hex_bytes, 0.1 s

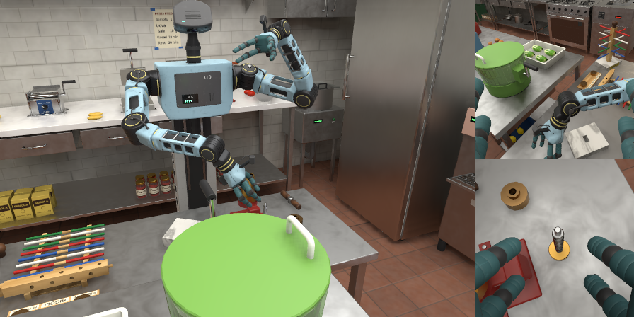R 44 560 1010, 59 80 3, 0 4 -100, 53, tips 18 -35 131, 19 35 131, -19 34 131, -19 -35 130. L 53 113 1194, -48 30 -82, -84 10 53, 112, tips 19 66 131, 19 -66 131, -19 -66 131, -19 66 131. Base. Camera 733, -1 38 92, 100 1 0

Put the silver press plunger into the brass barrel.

80080080080080080086C800800800800800800800800800800800800800800800800800800000800800800800800800800800800800800800800800800
